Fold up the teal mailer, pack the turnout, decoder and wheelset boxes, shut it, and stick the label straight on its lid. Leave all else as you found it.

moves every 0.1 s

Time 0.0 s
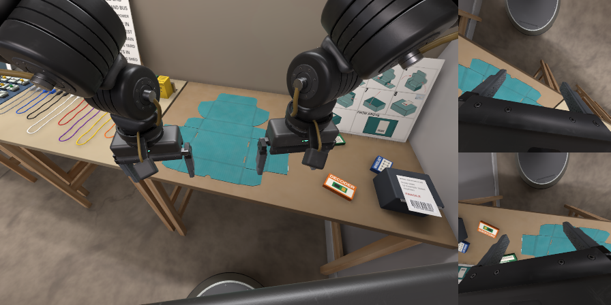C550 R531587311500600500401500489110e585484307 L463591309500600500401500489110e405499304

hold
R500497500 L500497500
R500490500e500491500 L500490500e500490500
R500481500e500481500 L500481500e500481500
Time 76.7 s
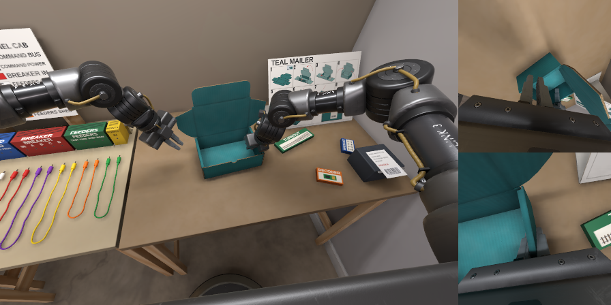C550 R525649381488589543596500527009e585555337 L456623361542589516545464582009e383549310

R499505486 L490495502493488485500
R499505490 L489496503493488485500
L489496504493488485500
L490496505493488485500
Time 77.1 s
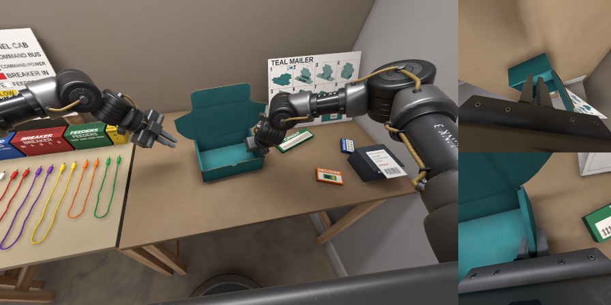C550 R524649379488589543596500528009e585555337 L452621362556581516523466591009e375555304

L491496505493489485491
L493497505492489485500
L493498505492489485500
L494498506493488485500
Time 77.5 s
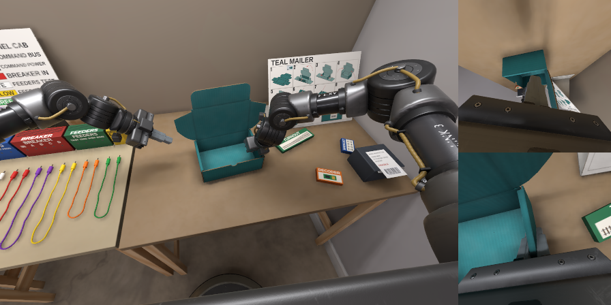C550 R524649378488589543596500528009e585555337 L448620364569570518502473596000e369561299

L494498507493488485500
L495498510493488485500
L495499513493488485500
L497500515493488485500
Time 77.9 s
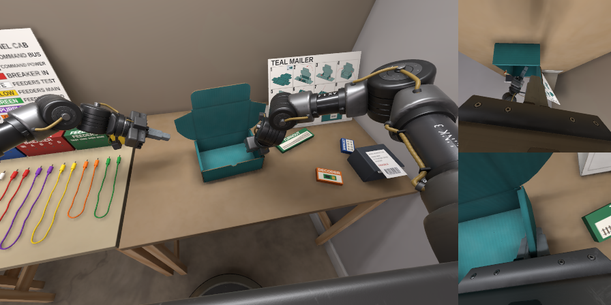C550 R524649378488589543596500528009e585555337 L446619368579557524482484597000e366568294

L497500517493488485500
L499500518493489485500e502516498
L499500518493489486500
L499501512495492491500
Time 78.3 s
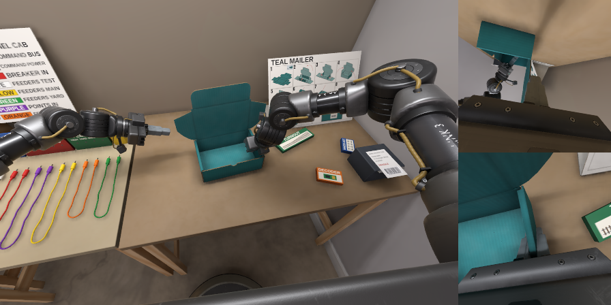C550 R524648378488589543596500527009e585554337 L446619375584544531465499594000e367575293

hold
hold
hold
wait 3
L501499501
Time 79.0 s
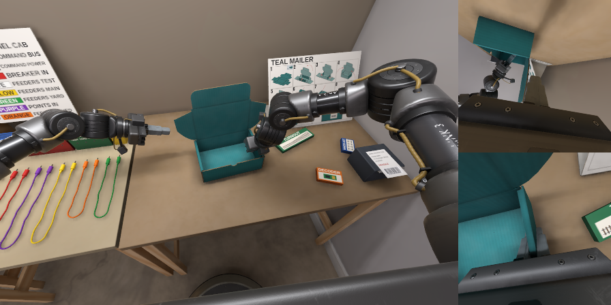C550 R524648378488590543596500528009e585555337 L446619375584543533464500593000e367576292

hold
hold
L501501501
hold
hold
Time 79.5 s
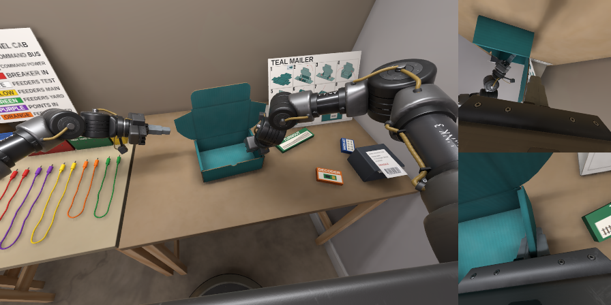C550 R524648378488590543596500527009e585555337 L446619375584543533464500593000e367576292

L516500508500500499500
L530500513
L532501503
L521501489500500500516
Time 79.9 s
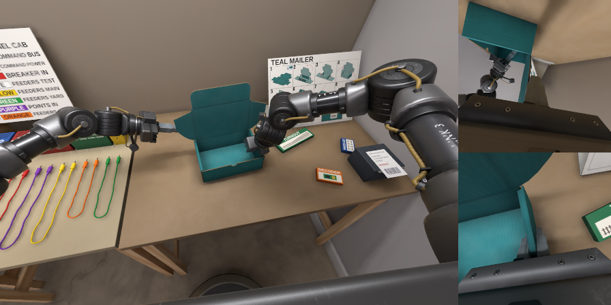C550 R524648378487590543596500528009e585554336 L455619377585542532464500593000e371578296

L511500484
L508499490501500500532
L510499498500500500500
L512499502500500500533
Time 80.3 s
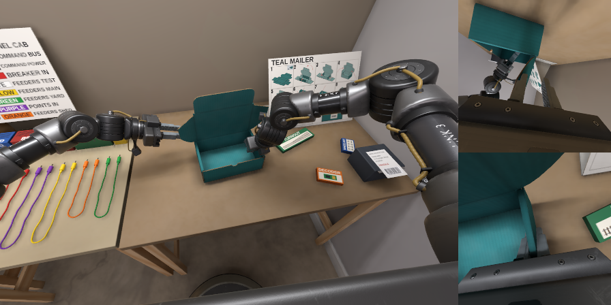C550 R525648378487589543596501529009e586555336 L459619373584542533464500593037e370579295

L515497503
L515496505500500500520
L518495506
L521494507
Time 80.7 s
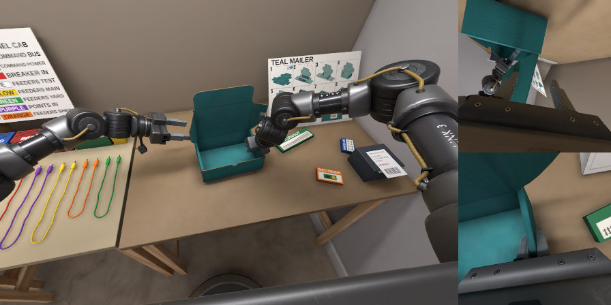C550 R524648378486589542596502529009e587555336 L463618375584543533464500593064e373580297

L526492507
L528490507500501499488
L528490505500504499500
L526492505500508500472
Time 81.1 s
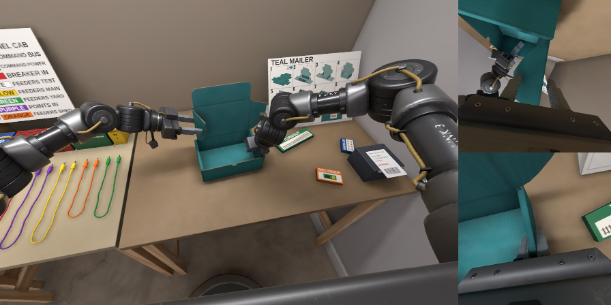C550 R525648378488589543596500527009e586555337 L474614377586542530467500595046e379579303

L523493505500513500500
L519493506500515500481
L514494507500509500500
L509496508500499500490
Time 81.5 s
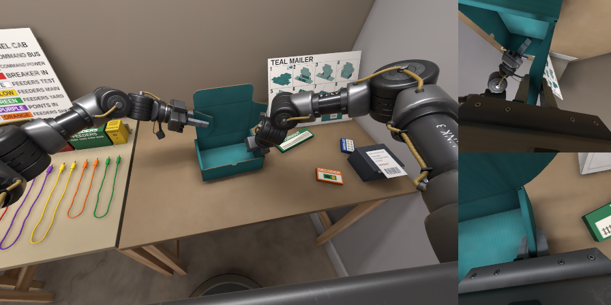C550 R524648378486589543596502527009e586555336 L481611379589542517481500598014e388574310

L503499508500493500490
L501500507500492500493e495503495
L500502505500494500495
L501504502500497500495
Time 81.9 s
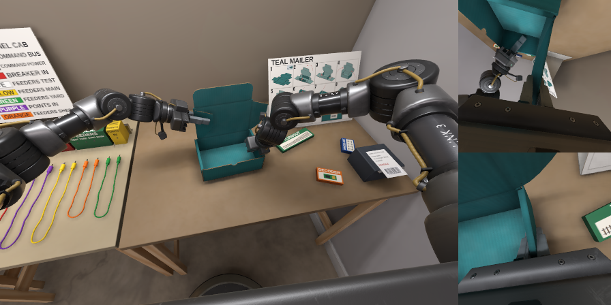C550 R525648378487589543596501528009e586555337 L481611381587542524474500596009e388575310

L501505502500499500495
L501504502500499500495
hold
hold
R499504500501500500524
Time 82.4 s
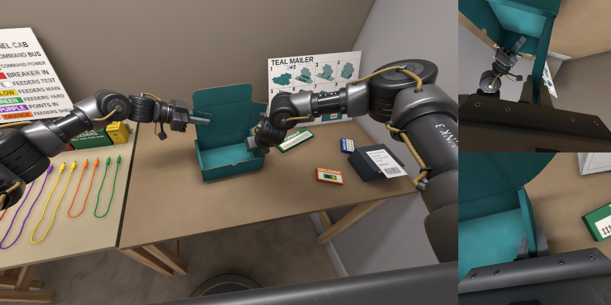C550 R525648378487589543596500527009e586555337 L481611381588542524474500597009e388575310

hold
hold
hold
hold
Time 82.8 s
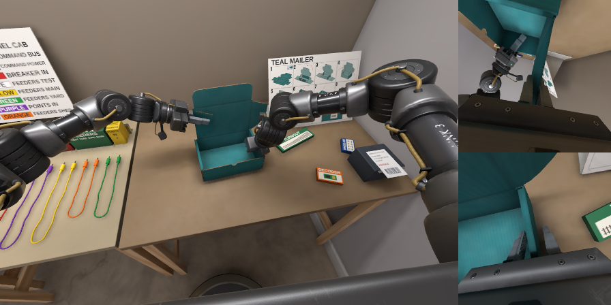C550 R525648378488590543596500528033e586555337 L481611381588542524474499597009e388575310

hold
R499500500
R500482494
R502462488 L501503502
R504447484e510459496
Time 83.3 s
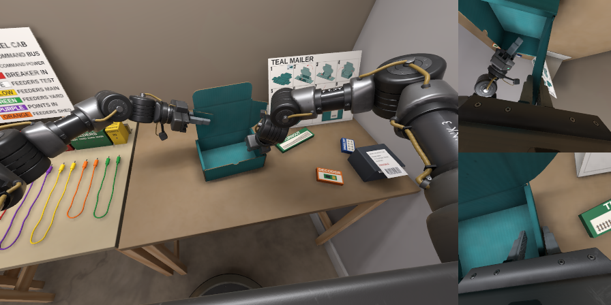C550 R525642375487589543596500528033e587550336 L481612381588541525473500596009e388576309

R507446483500499500506
R513457489499496499500
R520471496497491498515
R524486501495486496500
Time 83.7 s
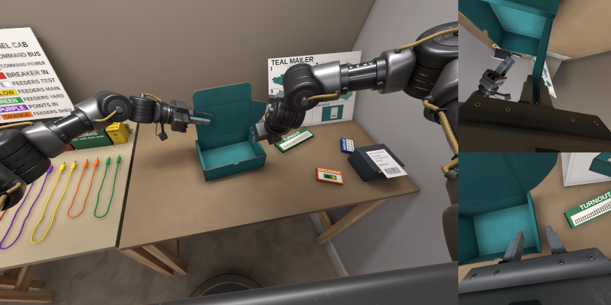C550 R530625371486590542594499533048e595537333 L481612381587542525473500596009e388576309

R525494504494483496510
R527500506494482495500
R529502506494481495509 L500501500
R531503507494481495500
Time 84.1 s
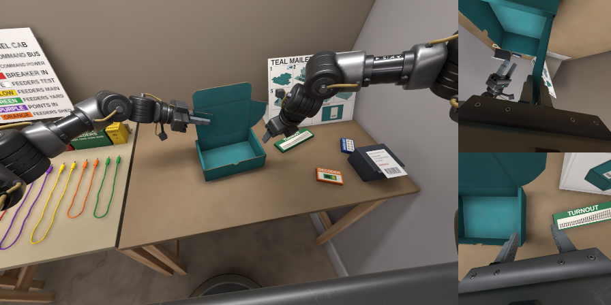C550 R540624373483594531584497555067e604536329 L481612381587542525473500596009e387576309

R532503508494481495510
R532504508494481495500
R531504508495481495509
R527503507495482495500
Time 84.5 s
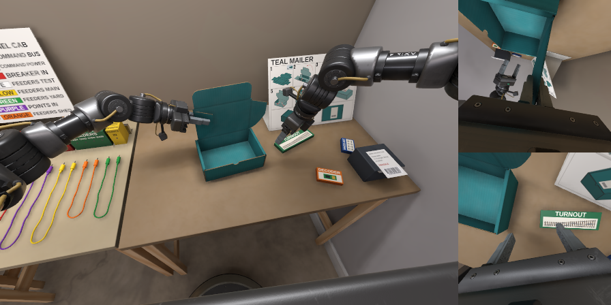C550 R552625376483597519566497575086e608536326 L481612381587542525473500596009e387576309

R524503507494482495508e494493502
R519503507495481495500
R517503508496481494500
R515504508497481493500
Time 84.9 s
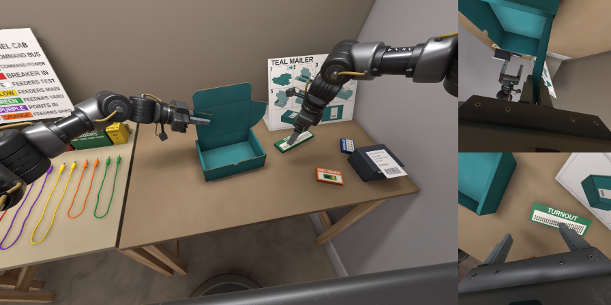C550 R561627379487599508545499589094e605534328 L481612381587542525473500596009e388576309

R512504509499482492500
R511504509500482492500e485503507
R510504510501481492500e486506507
R509506510500481492500e485507507
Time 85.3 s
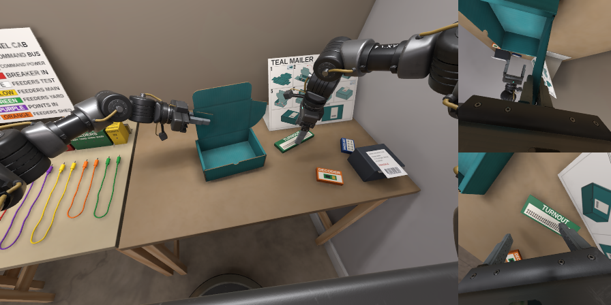C550 R566628382495600505521496598094e599534330 L481612381587542525473500596009e388576309

R507506512501481492500e483506508
R506506512500482492500e483506507
R505505512501482492500e483506507
R505505510500482492500e484507506
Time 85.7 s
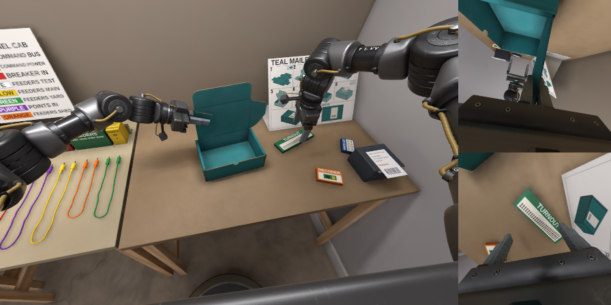C550 R568630387504600505495495600094e592536333 L481612381587542525473500596009e388576309

R504505510500481492500
R503505509500481492500
R503504508501481492500
R503504507501481492500
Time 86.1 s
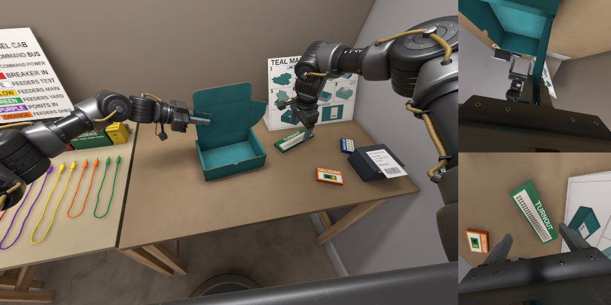C550 R570632390514599508469497595094e586538335 L481612381587542525473500596009e388576309

R502505508501482493500
R503512509501485494500
R504517510500488495500
R502514508500493497500
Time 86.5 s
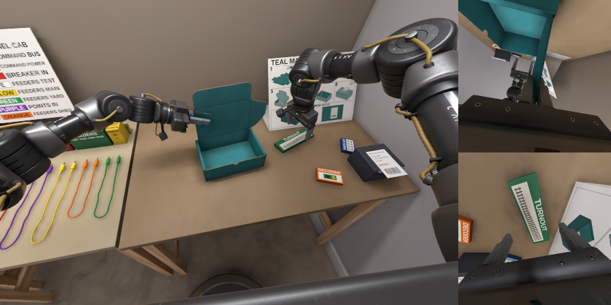C550 R571636394520597512449500586094e581540337 L481612381587542525473499596009e388576309

R501506504
hold
hold
hold
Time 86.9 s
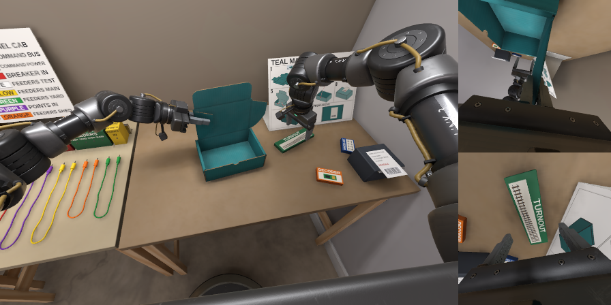C550 R571638395521597513447500585094e580541337 L481612381587542525473499596009e388576309

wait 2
R500499499
R500498497
hold
R500499499
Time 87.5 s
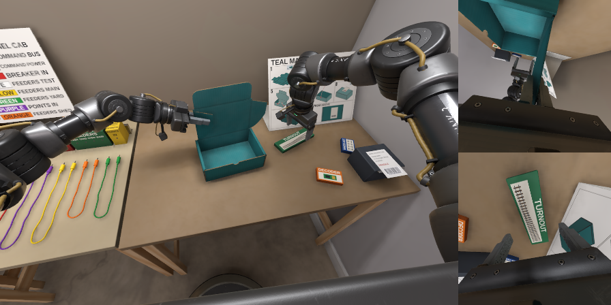C550 R571637394521597513447500585094e581540337 L481612381587542525473499596009e388576309

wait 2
R500513500
R500526500500501500500
R500536500
R500533501
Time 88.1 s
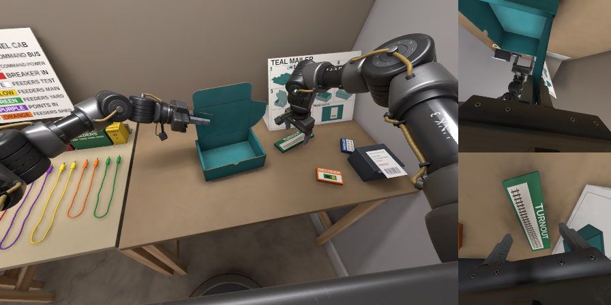C550 R571645394521597512448500586094e579546338 L481612381587542525473499596009e387576309

R500521500
hold
R500500500
R500500500500500500460
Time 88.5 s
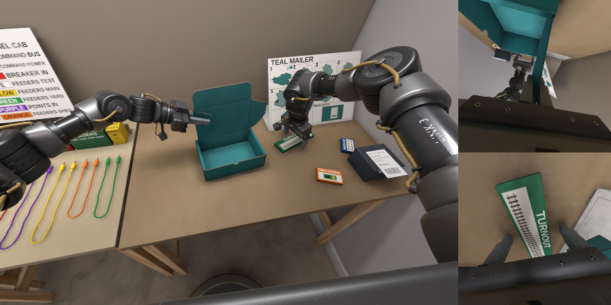C550 R571651394521597512448500585094e578550338 L481612381587542525473499596009e387576309

R500501500500500500460
R500501500500500500460
R500500500500500500460
R500500500500500500460
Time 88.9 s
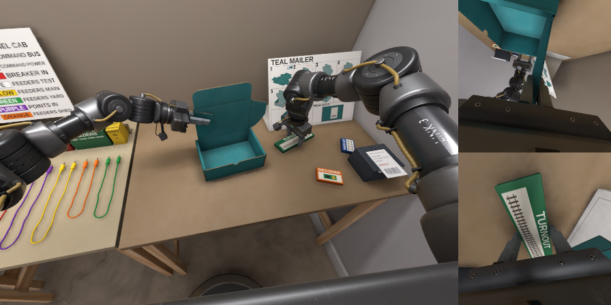C550 R571651394521597513448500585055e579550338 L481612381587542525473499596009e387576309

R500500500500500500490
R500500500500500500490
R500500500500500500490
R500500500500500500490
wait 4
R500477500
R500454500
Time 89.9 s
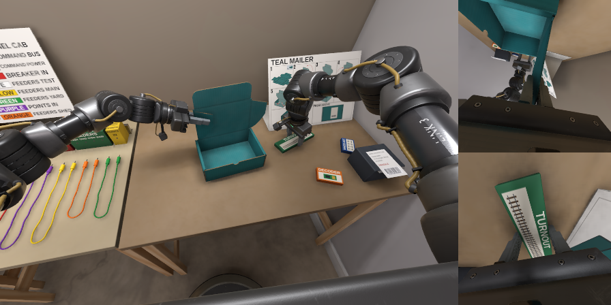C550 R571649394521597512448500585054e579549338 L481612381587542525473500596009e387576309

R498439499
R495443492500501500500
R487456479500506500500
R477471467499512500500
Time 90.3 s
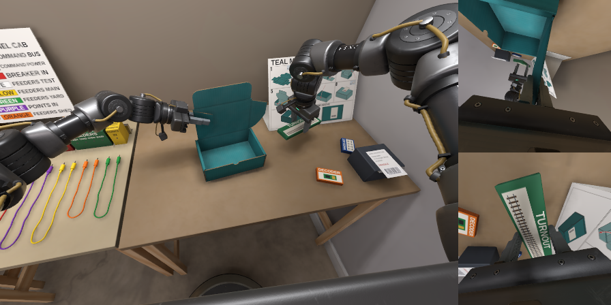C550 R569627390521597513450499587054e584532335 L481612381587542525473499596009e388576309

R464487462499513500500
R455496466499512500500
R448501473499508500500
R444502480499506500500
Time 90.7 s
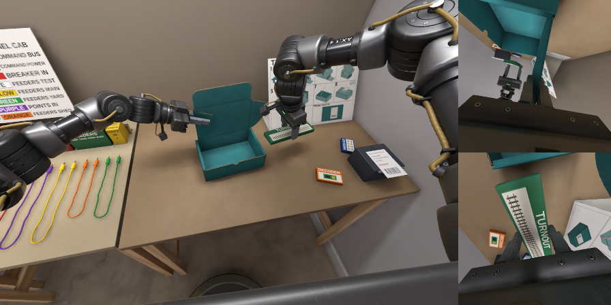C550 R553624377522597509465500594054e578529335 L481612381587542525473499596009e387576309

R442502484500504500500
R441502485500504500500e449498502
R442502487e446496499
R443502489500501500500e447500497
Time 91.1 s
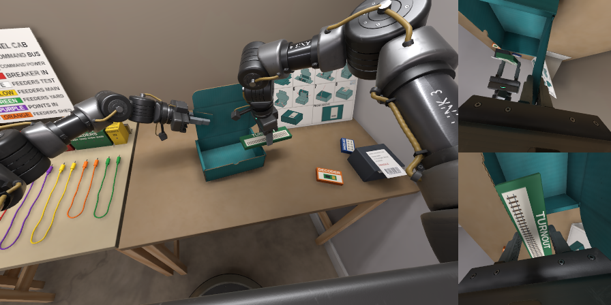C550 R530625371523597507469500595054e559529336 L481612381587542525473500596009e388576309

R442503489
R444506491
R451517493
R460532495
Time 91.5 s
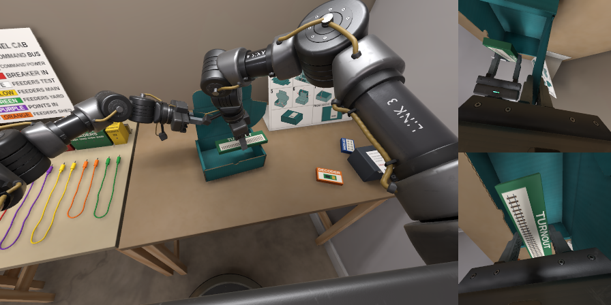C550 R508628368523597507470500595054e539533334 L481612381587542525473499596009e388576309

R477547498
R491552501
R499545502
R501530501
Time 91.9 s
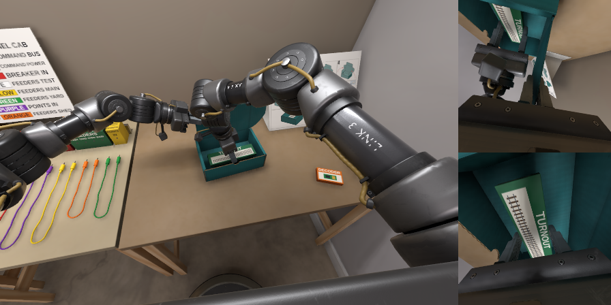C550 R502646367523597507470501595054e530548333 L481612381587542525473500596009e388576309

R501515500
R501506500
hold
hold
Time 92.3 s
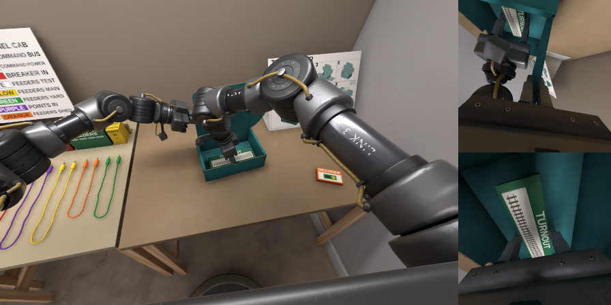C550 R502650367523597507470500595054e530551333 L481612381587542525473500596009e388576309

hold
R500500500500501500516
hold
R500500500500500500500
hold
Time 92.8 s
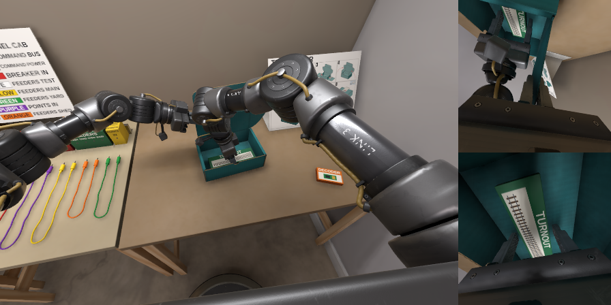C550 R502650367523597507470500595070e530551333 L481612381587542525473499596009e388576309

hold
hold
R500478500
R501457499
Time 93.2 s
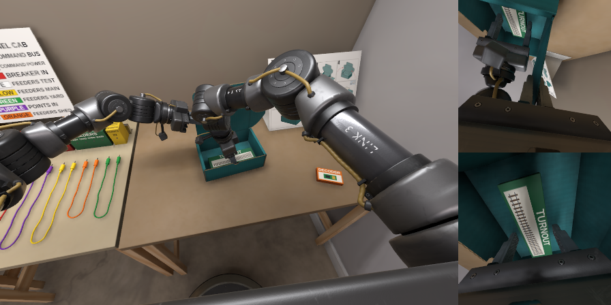C550 R502645367523597507470500595070e530550333 L481612381587542525473500596009e388576309

R507444500
R517450499500501500505
R532465501499503502500
R546481502499505503506
